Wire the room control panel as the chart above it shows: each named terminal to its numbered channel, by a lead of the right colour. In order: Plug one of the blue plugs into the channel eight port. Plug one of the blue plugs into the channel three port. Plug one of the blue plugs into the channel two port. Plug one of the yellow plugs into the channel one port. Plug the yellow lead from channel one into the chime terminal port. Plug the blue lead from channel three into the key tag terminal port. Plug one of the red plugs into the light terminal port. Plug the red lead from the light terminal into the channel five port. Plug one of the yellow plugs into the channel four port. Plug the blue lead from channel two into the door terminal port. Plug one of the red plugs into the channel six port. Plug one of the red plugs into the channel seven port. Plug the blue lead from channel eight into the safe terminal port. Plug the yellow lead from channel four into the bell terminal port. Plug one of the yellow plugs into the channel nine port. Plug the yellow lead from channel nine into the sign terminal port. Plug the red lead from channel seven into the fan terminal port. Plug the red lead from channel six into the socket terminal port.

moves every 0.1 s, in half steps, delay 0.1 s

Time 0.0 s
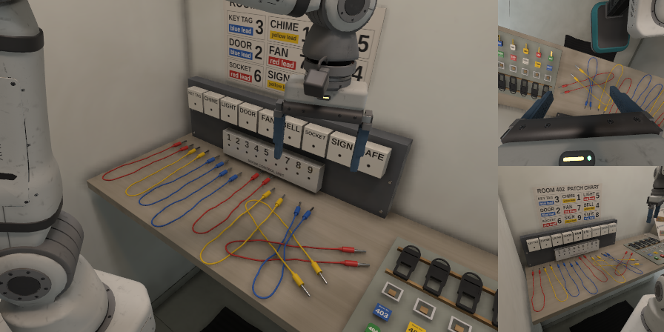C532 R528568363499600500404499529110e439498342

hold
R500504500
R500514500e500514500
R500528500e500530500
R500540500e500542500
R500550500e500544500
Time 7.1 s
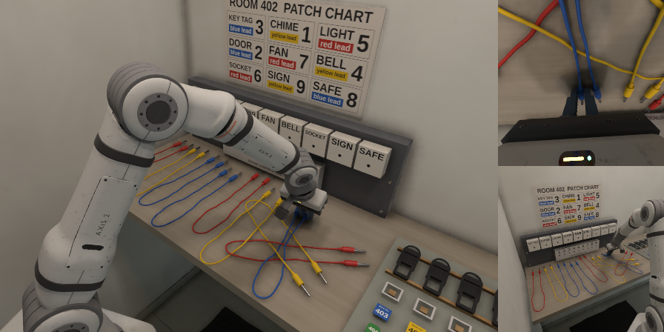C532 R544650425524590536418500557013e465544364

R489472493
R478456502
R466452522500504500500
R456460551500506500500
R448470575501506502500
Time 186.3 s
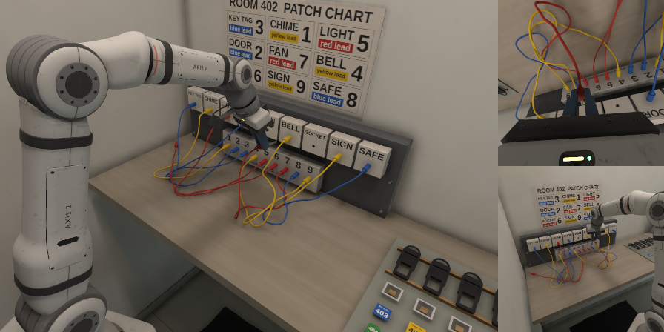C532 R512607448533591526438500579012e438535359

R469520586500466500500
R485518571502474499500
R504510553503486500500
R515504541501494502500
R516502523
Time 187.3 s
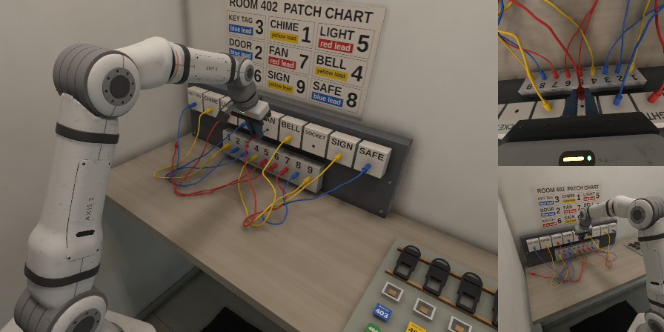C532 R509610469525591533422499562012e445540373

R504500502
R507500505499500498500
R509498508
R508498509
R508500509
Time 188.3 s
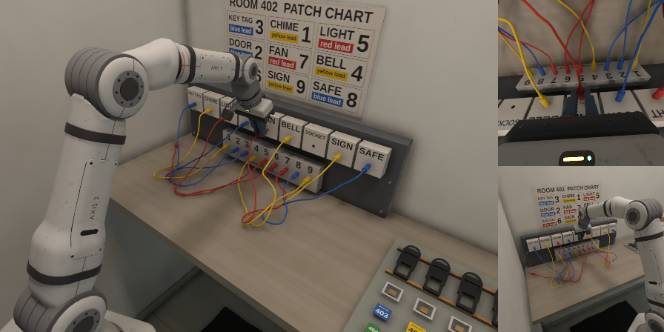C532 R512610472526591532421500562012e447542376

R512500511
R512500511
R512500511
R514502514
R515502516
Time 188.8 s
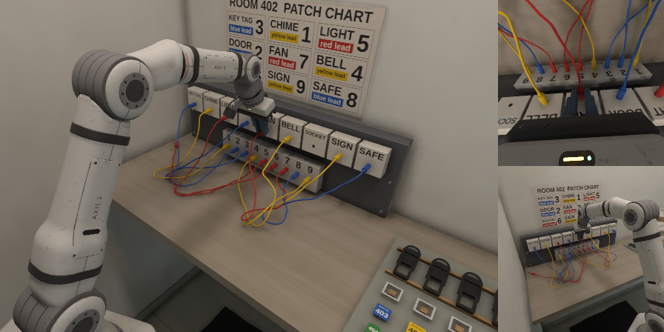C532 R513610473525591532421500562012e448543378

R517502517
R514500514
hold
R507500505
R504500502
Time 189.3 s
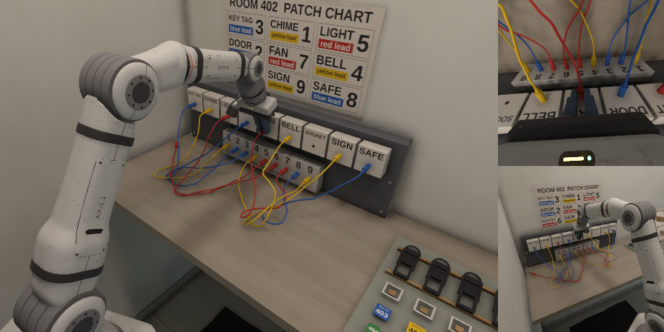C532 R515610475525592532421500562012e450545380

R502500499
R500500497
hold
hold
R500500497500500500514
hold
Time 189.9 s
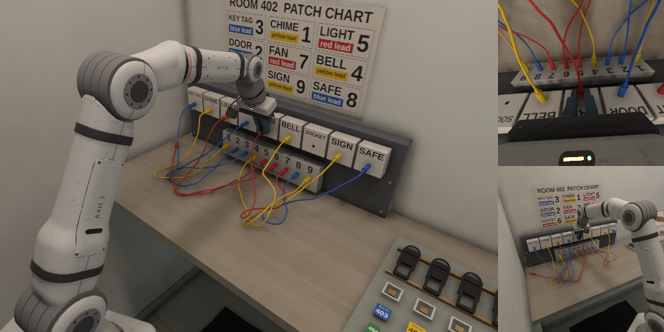C532 R515610475526591533421500562012e449544379

hold
hold
hold
hold
R496488495
R488468489
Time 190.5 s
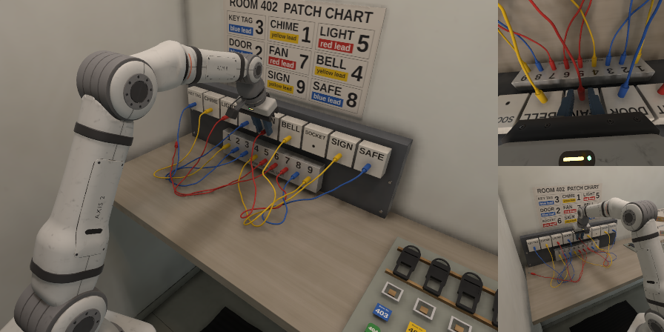C532 R515610475526591533421500562026e449544379

R477456488500498500500
R464458493500496500500
R444476507500490500500
R419494521502480499500
R401508533504474499500
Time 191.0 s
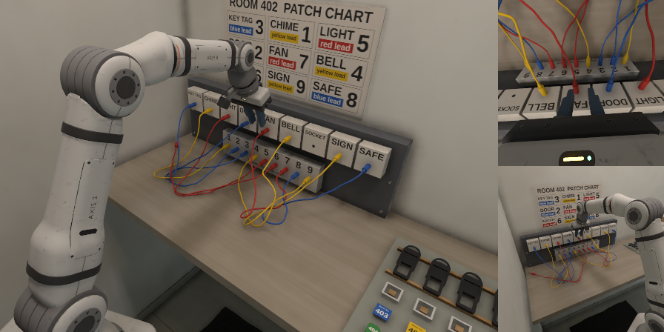C532 R507602474525591534419500559026e445541375

R395514538504472499500
R393514540503472500500
R392514541503472500500
R392512541503472500500
R393514540503474500500
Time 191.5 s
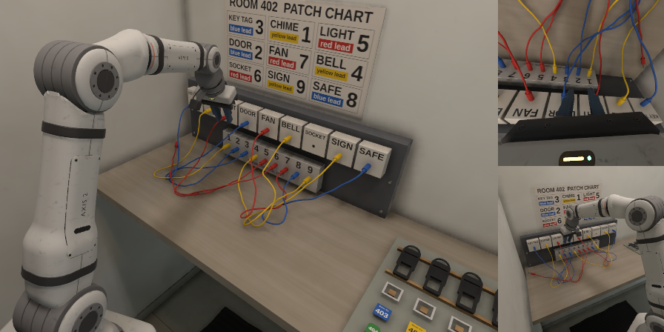C532 R481605483517589541408500538026e437539374

R393512540504472499500
R392514541504472499500
R392514538503472500500
R393514540504474502500
R403516539504474502500
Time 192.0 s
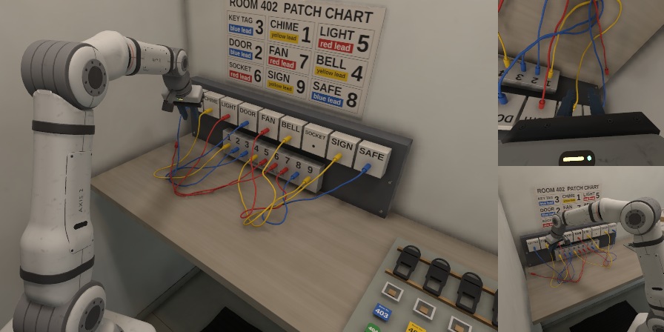C532 R454609494507588547401500515026e430540378

R420524538504474499500
R448532534503478500500
R471536528503484500500
R489528519503490500500
R496516508
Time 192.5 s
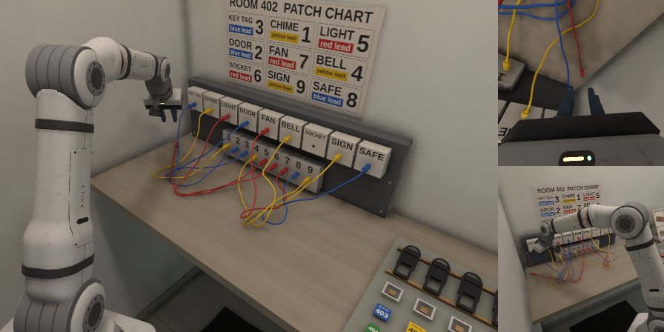C532 R436615503498587550400500495026e427543385

hold
hold
hold
hold
R500518510500500500494
R499540524
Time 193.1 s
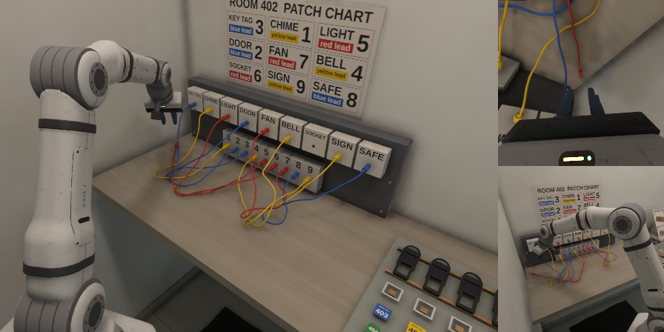C532 R436618504497586550400500493026e428543386

R498562535
R497568541
R495572542
R495574545500498500500
R495576542
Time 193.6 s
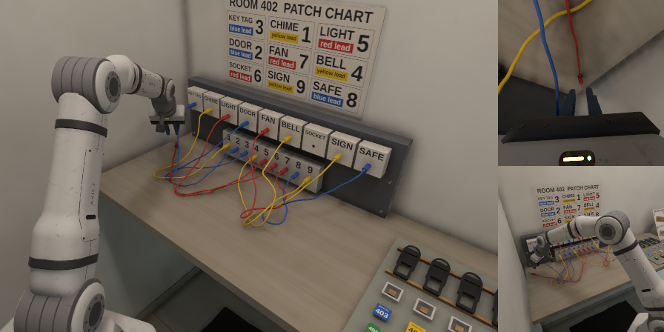C532 R435634514497587550400500493020e428550397

R497572541
R496560534
R497544525
R498524514
hold
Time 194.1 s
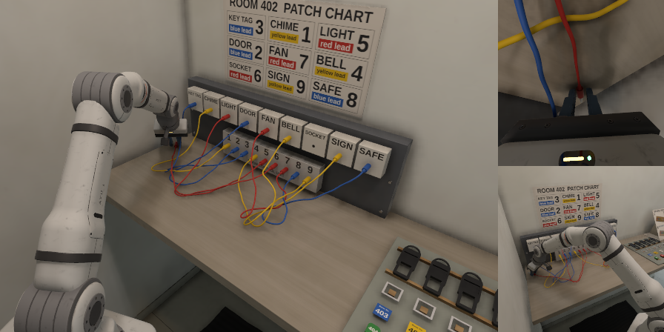C532 R434649523496587550400500493020e429560409

hold
R502498499500500500480
hold
R500500500
hold
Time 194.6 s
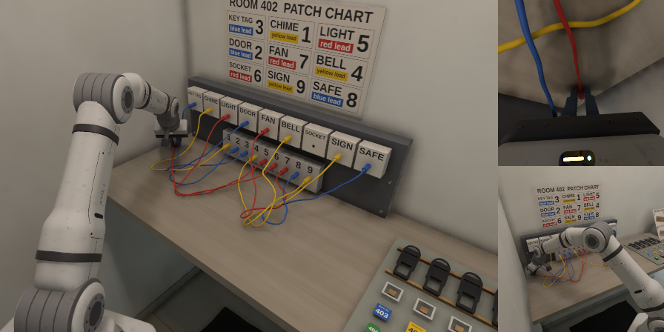C532 R434649523496587550400500493013e429561409

R500496497
R500478487
R503456475
R503426459
R504408448
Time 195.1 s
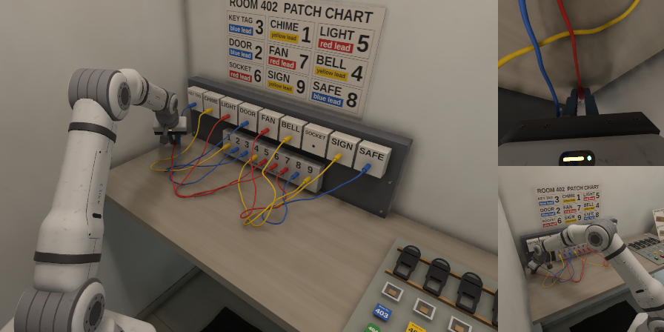C532 R435644520496587550400500493013e429558406

R505396442
R506396441
R514400437
R525406436498502501500
R551430433498510501500
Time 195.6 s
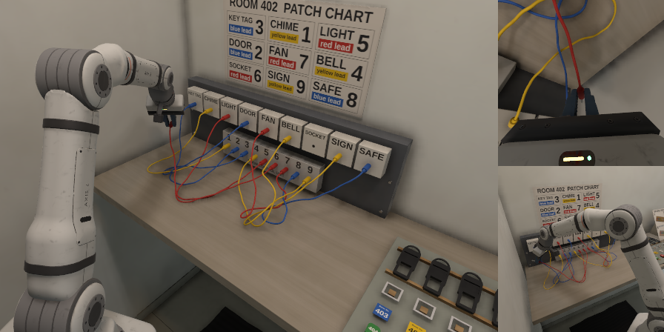C532 R437618504496586550400500493013e428545388

R575454434500518500500
R592474436500520500500
R599482435499522498500
R602488436497522500500
R602486438499522498500
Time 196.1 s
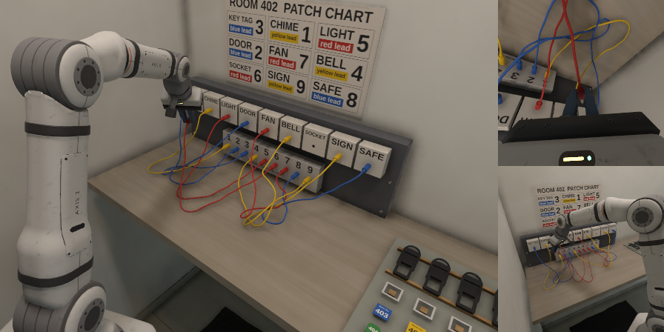C532 R457609488504586550400499508013e431538372

R602486438500522500500
R601486437500522500500
R601486437499520498500
R601486437499520498500
R602486438499522498500
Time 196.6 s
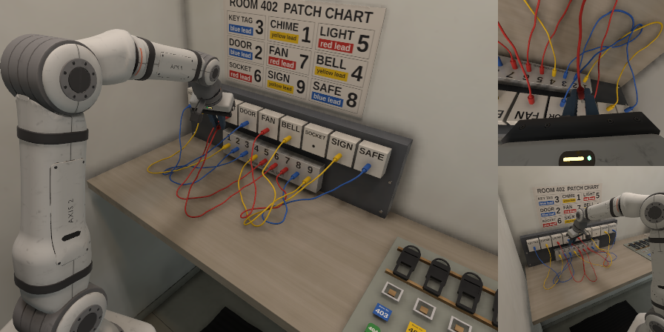C532 R483605471513587548403499526013e434535363

R601486437500524500500
R601488437500522500500
R602492438500522500500
R602494438499522498500
R602500438499522498500
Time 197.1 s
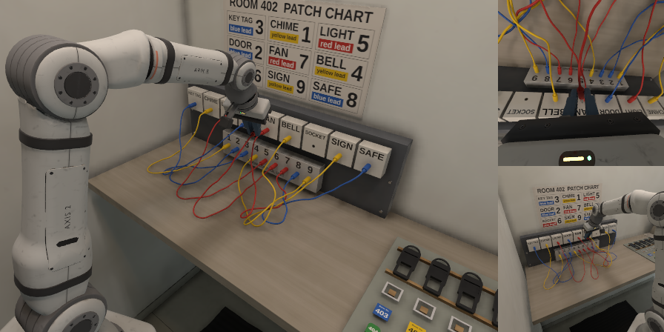C532 R509602455521587545410499545013e438535359

R601512437499520498500
R597524442500520500500
R587534455500520500500
R577536474499518498500
R560526501
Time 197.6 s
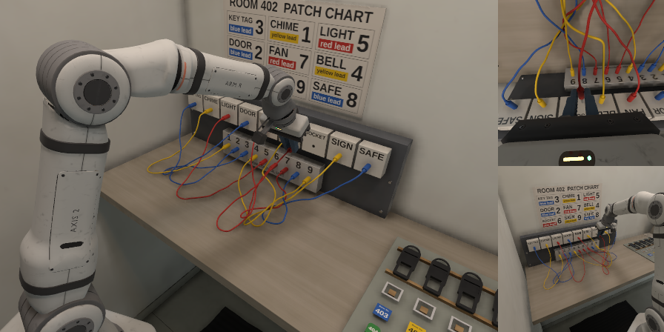C532 R533607442529587541420499560013e446536359

R542512520
R522502518502500499500
hold
hold
hold
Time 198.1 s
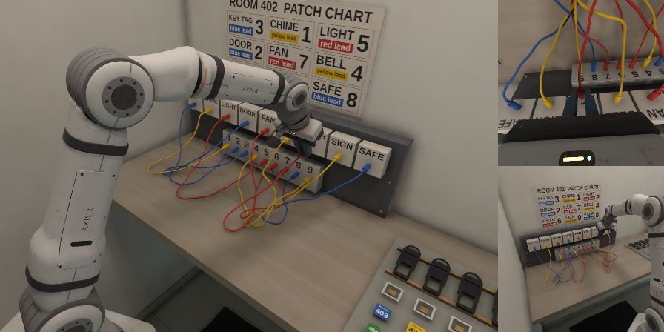C532 R541610444531586540421500562013e453539363

hold
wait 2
R500500503498500501500
R502502506497502503500
R505502509
R506500508
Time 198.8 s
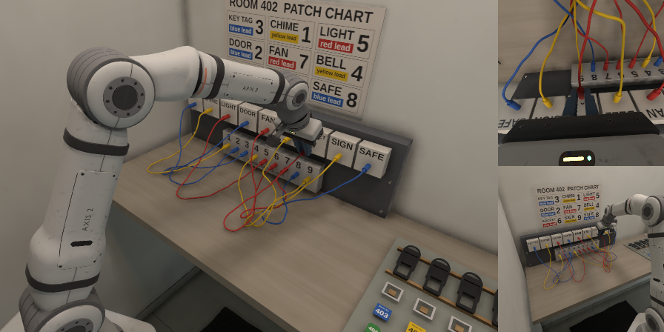C532 R541610444530587539422500562013e453540364

R506500508
R508500509
R509502511
R509502511
R508500509
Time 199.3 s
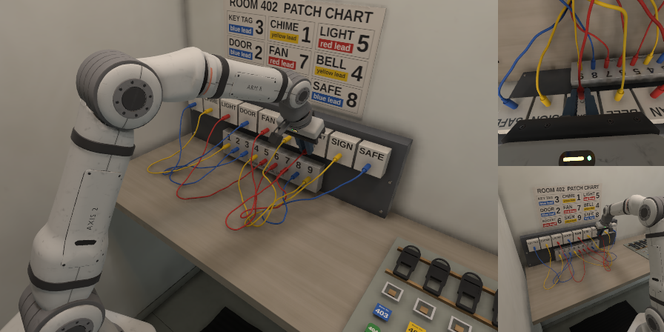C532 R543610447530587538422500562013e455541366

R509502511
R510502512
R511502514
R510502512
R513502516
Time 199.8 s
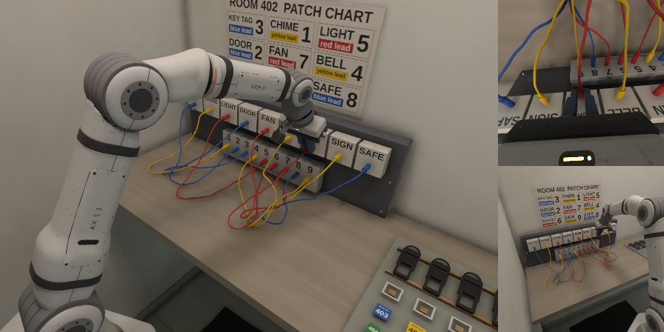C532 R544610448530588538422499562013e457542368

R516502520
R516500523
R516500523503500497500
R513500516
R506500508
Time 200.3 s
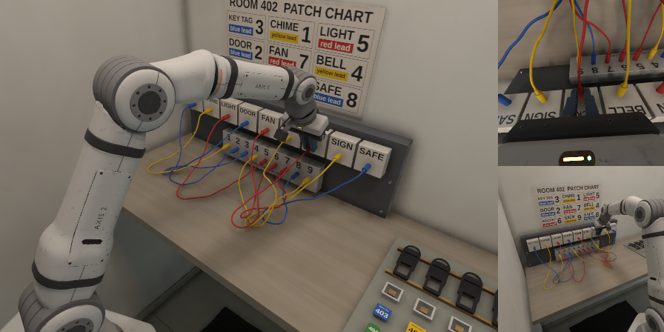C532 R546610451529588537422500562013e459544370

R504500505
R501500502
R499500498
hold
hold
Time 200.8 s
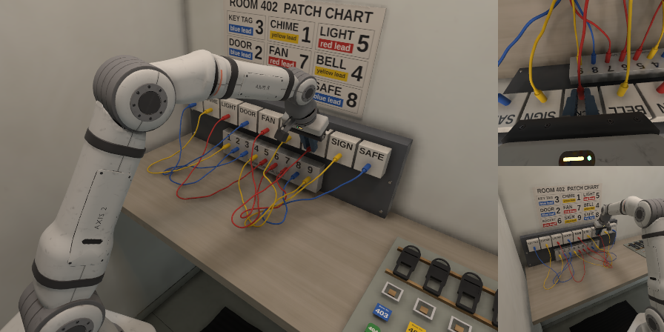C532 R546610451530587538422499562013e459543369

R499500498500500500513
hold
hold
hold
R499496498
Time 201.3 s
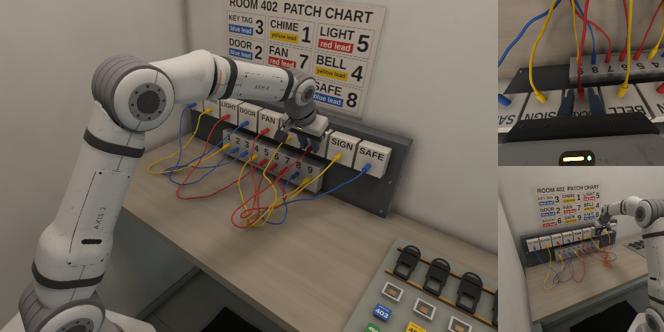C532 R546610451530587538422500562026e458543369

R494482492
R487466484
R475448469
R464438455498500501534
R455438441497500503500
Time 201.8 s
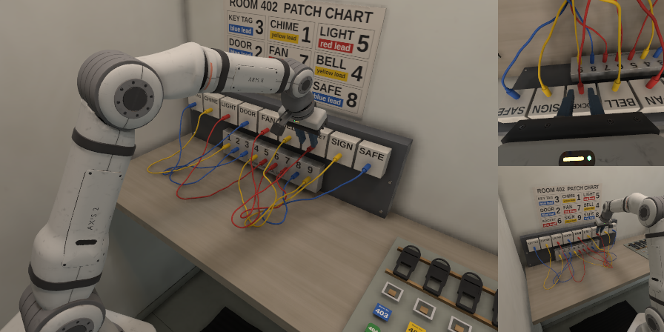C532 R542603446530587538422500562026e455541366

R449446433495500504500
R446450430495500504500
R446450430495500504500
R449452433495498504500
R454456440495498504500
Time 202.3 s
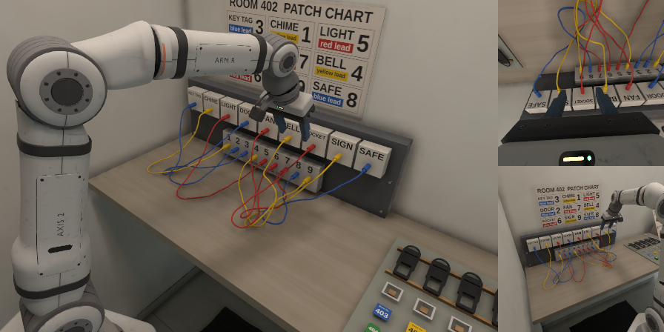C532 R529589429528589536422500562060e441534353

R464464452495500504500
R474476467
R487490484
hold
hold
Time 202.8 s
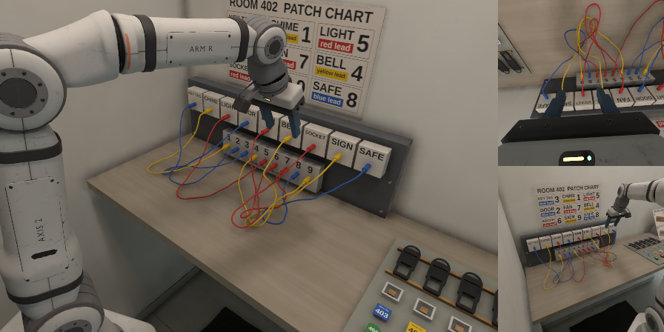C532 R521582420526590534421500562060e432532345

hold
hold
hold
hold
hold
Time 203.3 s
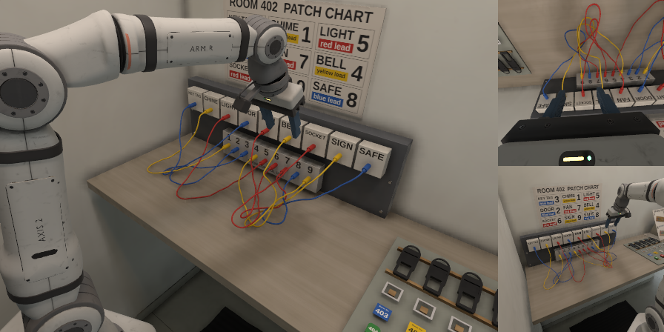C532 R522582420526591534421499562060e432532345

hold
hold
hold
hold
hold
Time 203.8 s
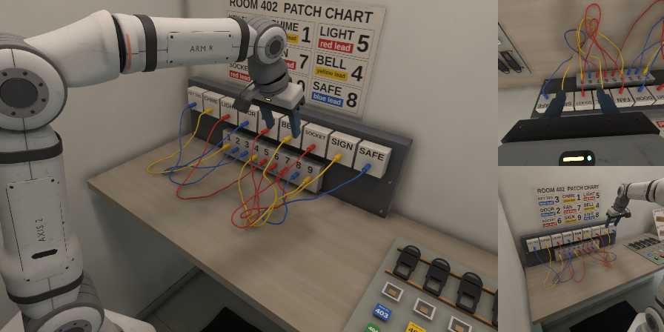C532 R522582420526591534421499562060e432532345

done
